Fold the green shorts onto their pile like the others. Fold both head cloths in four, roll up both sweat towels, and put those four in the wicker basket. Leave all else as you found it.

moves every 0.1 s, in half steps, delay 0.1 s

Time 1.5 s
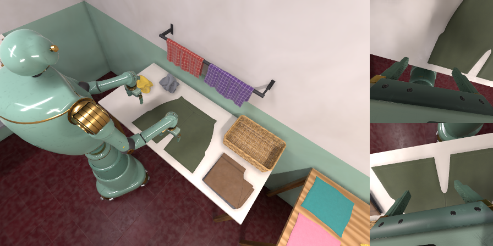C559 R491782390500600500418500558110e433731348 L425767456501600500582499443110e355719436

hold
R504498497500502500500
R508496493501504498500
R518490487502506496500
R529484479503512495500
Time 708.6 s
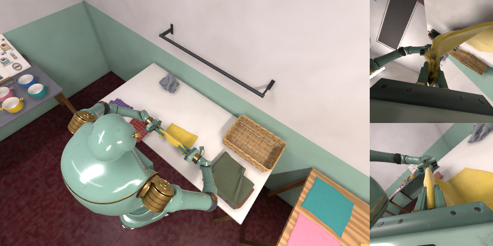C559 R506787374424509564555559559016e542740280 L481786395576509436557540572014e381739415

R501500498430508559500 L498500499454494537493
R500500496431508557500 L496500500454494537494
R499500497431508557500 L497500501452494541494
R501500498431508557493 L497500501449494544494
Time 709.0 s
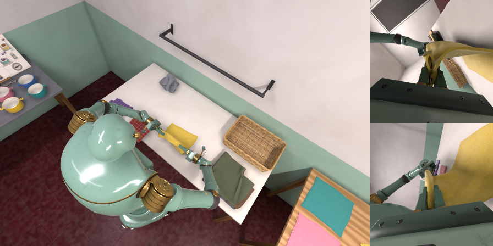C559 R506787374424508564527594519013e544737282 L481786395576508436540572557012e382738416

R504500497431508557493e514482512 L497500501442492549500
R504500497428508558493 L497498501434492556500e508482515
R502500496428508558494 L497500501430492559500
R502500496431508557494 L496500503430492559500
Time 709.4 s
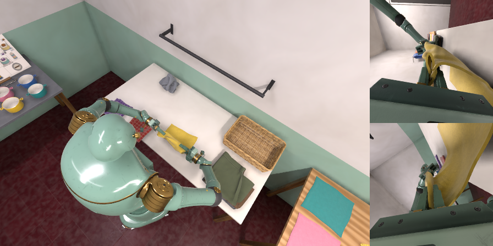C559 R506786374423508564482593467011e546734285 L481786395576508436503599517012e384736419

R502502496431508557494 L496500503430490559500
R502502496428508558500 L496500503432490560500
R502502496428508558500 L495500502432492560500e512480517
R502500496428508558500e512478517 L496500503430492559500
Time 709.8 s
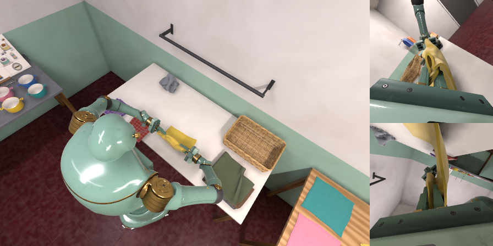C559 R506787374424508564444540428010e549731288 L481786395576508435457581459011e387732422

R502500496430508559500 L496502503429490560500
R502500496431508557500 L496502503431490561500
R502500496428506558500 L495502502432492560500
R503500495428506558500 L495500502432492560500
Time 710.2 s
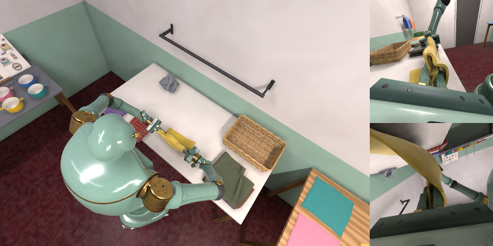C559 R506786374424508564436472428009e550727292 L481786395576508436436524427010e390728424

R502502496430508559500 L496500503430492559500
R502500496430508559500e507480522 L495502502430492559500e521480513
R502500496430508559500 L495502502431492561500
R502500496430508559500 L496502503431492561500
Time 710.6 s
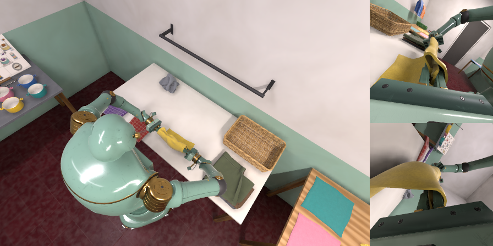C559 R506787374424509564459417462009e551723296 L481786395576508436445456429010e394724426

R502500496430506559500e500494504 L495502502430492559500
R502500496430506559500 L496500500430492559500e510492503
R503500495430508559500e501498498 L496500500430494559500e502496501
R502500496428508558500e503500495 L495502502430494559500e497500501
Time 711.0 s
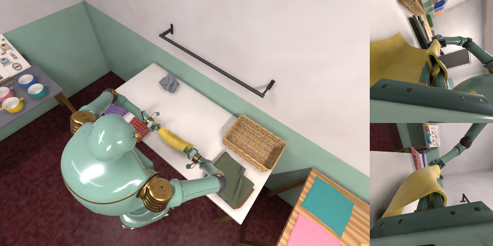C559 R506787374424509564500401513009e551722298 L481786395576508436479409464010e396723427

R500500496429508560500e502500496 L497502501429492560500e499498502
R502500496430508559500e499502497 L497500501432492560500e497498501
R502500496434508554500 L496500500436494555500
R499500497441508551500 L496502500441494551500e500500500
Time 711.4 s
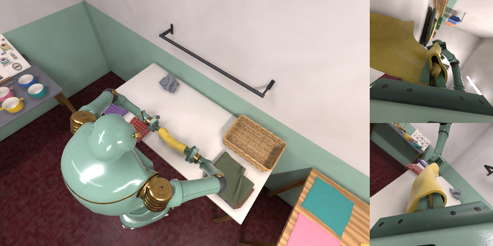C559 R506787374424509564540429558009e551722298 L481786395576509436523404514009e397722427

R499500497450506542500 L496502500450494542500
R501500498461504532500 L496500500461494532500e494504499
R501500498473502522500 L498500499473498522500
R499500497484502514500 L496500498484498514500
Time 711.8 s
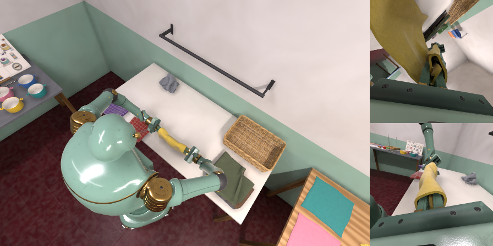C559 R506787374424509564557462573009e551720301 L481786395576509436544421542009e397723427

hold
L497500501497500501500
R501498498
hold
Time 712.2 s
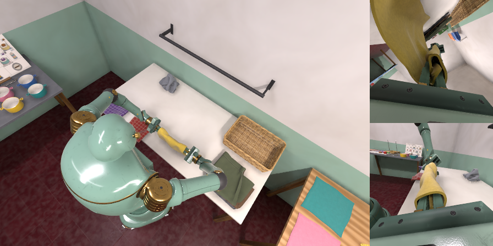C559 R506787374424509564558465574009e551720301 L481786395576508436546423545009e397723427

hold
hold
R504494502 L499494502496500503500
R506488505 L502488505494500508500
R511480510498500499500 L507480513489498512500
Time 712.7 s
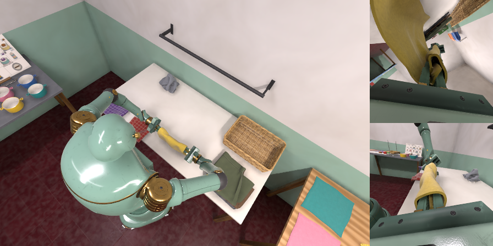C559 R506785375424509564558465574009e552719301 L481785396576509436548425546009e397721427

R513474513 L512474517484498514500
R517468515498500499500 L513468518483498516500
R516466517 L515466519482496518500
R516466517498500499500 L515466519482496518500
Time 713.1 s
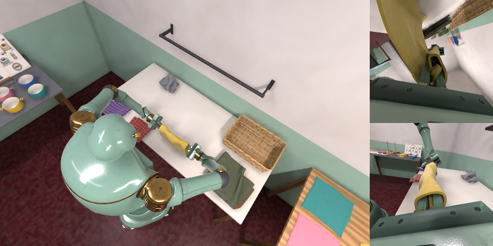C559 R509780378424510564558465574009e553715302 L484779399576510436554436554009e398717429

R516466517 L513466518480498517500
R516468517498500499500 L513468518481498515500
R514470516496500498500 L513470518484498514500
R510478512 L509478513487498512500
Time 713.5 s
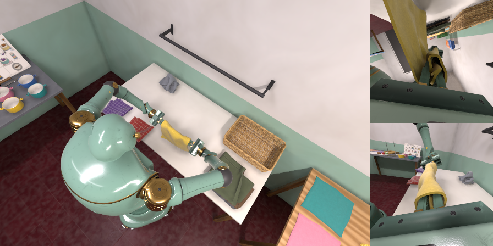C559 R513772383424512564557466575009e555708303 L488772404576511436561453564009e401709431

R506486505 L505486507492498507500
R504492502 L503492504
L499496502499500502500
hold
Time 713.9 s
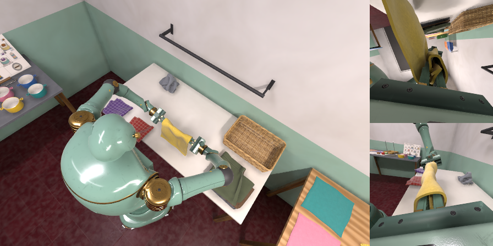C559 R514770384424512564557466575009e555707303 L489770405576512436562458566009e401707432

hold
hold
hold
B501500500
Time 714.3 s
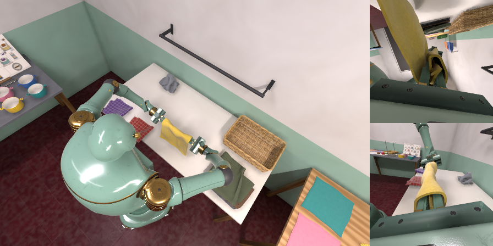C559 R514770384424512564557466575009e555707303 L489770405576512436562458566009e401707432

B504500500
B508500500
B513500500
B517500500
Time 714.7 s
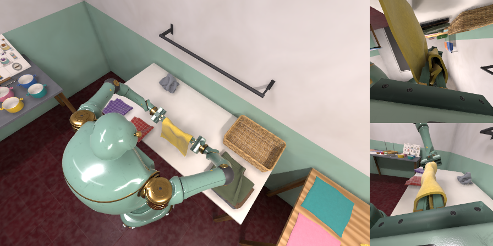C559 R516770386424512564557465574009e558707306 L491770407576512436562458566009e404707434

B520501500
B522501500
B523500501
B524500501
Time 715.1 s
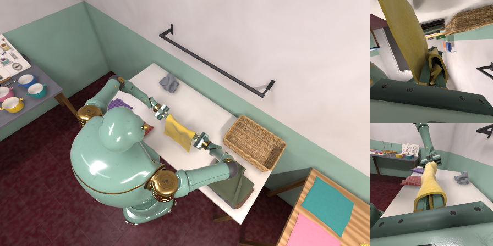C559 R522770394424512564557466575009e563707313 L497770415576512436562458566009e409707442

B524501500
B524501500
B522500500
B519500500
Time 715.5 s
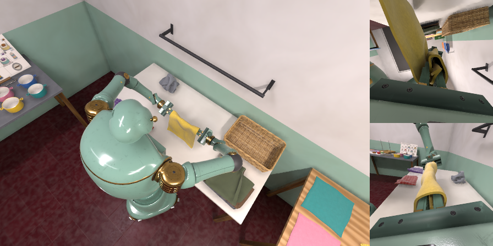C559 R528771402424512564557466575009e570707322 L503770423576512436562458566009e416707450

L499498497 B515501500
B512501500
B508500500
hold
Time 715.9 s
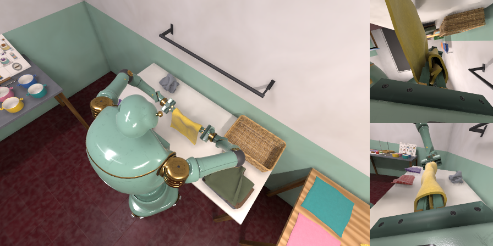C559 R532770406424512564557466575009e573707325 L506770427576512436562458566009e419707454

hold
hold
hold
hold
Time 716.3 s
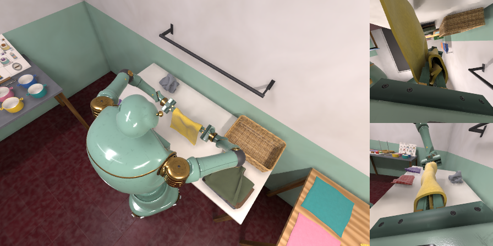C559 R532770406424512564557466575009e573707326 L507770427576512436562458566009e419707454

hold
hold
hold
hold
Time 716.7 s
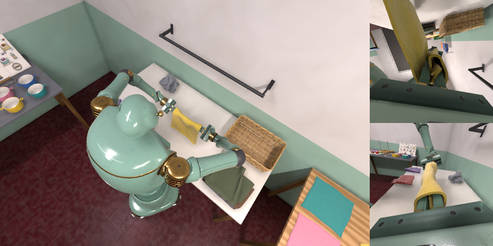C559 R532770406424512564557466575009e573707326 L507770427576512436562458566009e419707454

R500500500500500500500 L500500500500500500500
hold
hold
L498498499
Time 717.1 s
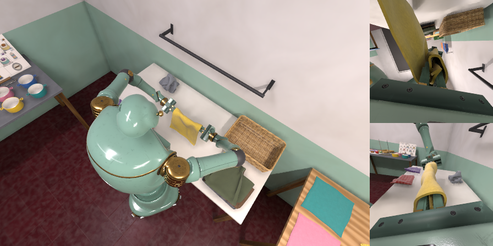C559 R532771406424512564557465574009e573707326 L507770427576512436562457566009e419707454

hold
hold
hold
hold
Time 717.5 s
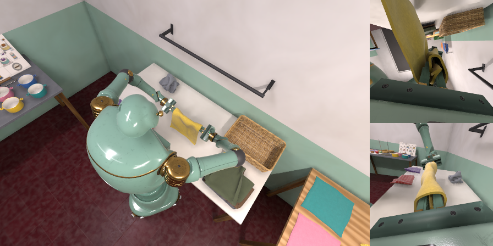C559 R532771406424512564557465574009e573707326 L507770427576512436562457566009e419707454

hold
hold
hold
R502498501 L503500504
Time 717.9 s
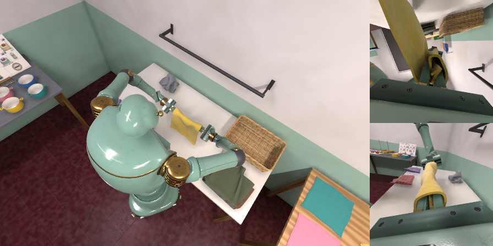C559 R532771406424512564557465574009e573707326 L507770427576512436562457566009e419707454

R506500505500500500500 L505500507499500502500
R512502511501500498500 L511502510498500504500
R518506514502500496500 L514504516498500504500
R518512514500500496500 L516510517498498504500
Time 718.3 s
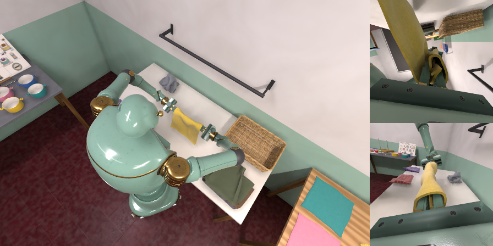C559 R534771408424513564556464574009e573707327 L509770429576513436563459566009e421707454

R515518514500500496500 L515516514497498505500
R511526510499500497500 L510524512499498506500
R505530503496500498500 L504532506499500506500
R496528494495500497500 L496530496499500506500
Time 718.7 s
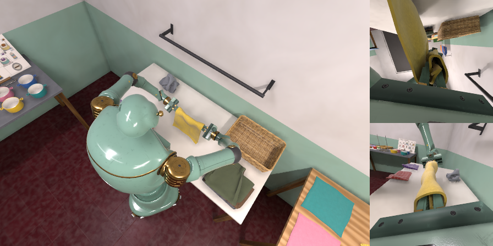C559 R537777411424515563555462575009e570712331 L512776432575515436564462567009e427712451

R489522486495502497500 L488520485
R480516474 L476516477500498504500
R475512469496500500500 L472514470
R475514469 L473512469500500504500
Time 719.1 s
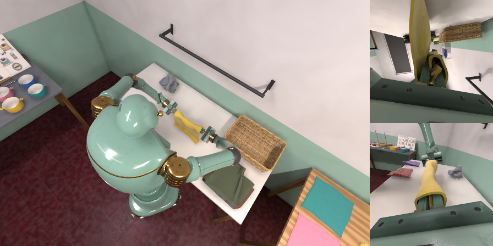C559 R533781406425518564555464575009e571713328 L508780427576517437564464567009e424713452

R477516470496500498500 L474514471502500505500
R478518473495500497500 L477518475502500505500
R480522474493500496500 L480522478502500505500
R483524476493500496500 L480524478502500505500
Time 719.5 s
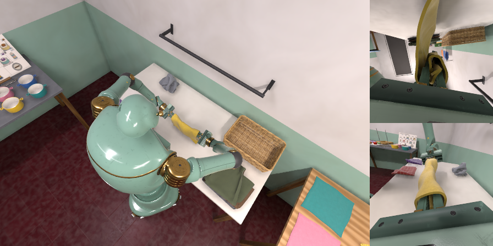C559 R528785400426521563555465576009e572713325 L503784422575521438565465567009e420713452

R484524478495500497500 L480524477502500505500
R484526478495500497500 L481526479501500507500
R484528478495500497500 L482526482501500507500
R483528480495500497500 L481526479502500505500
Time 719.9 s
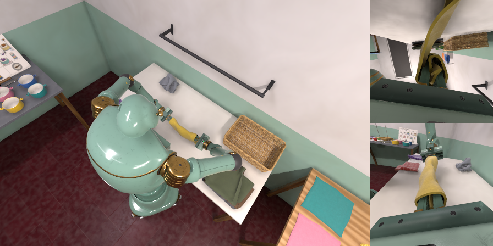C559 R524791396426525563554466577009e571716323 L499790417574525438567467567009e419716452

R483528480493500496500 L481528479502500505500
R484526478493500496500 L482526482502500505500
R484526478494500499500 L481526479501500507500
R484526478492500498500 L481526479503500508500
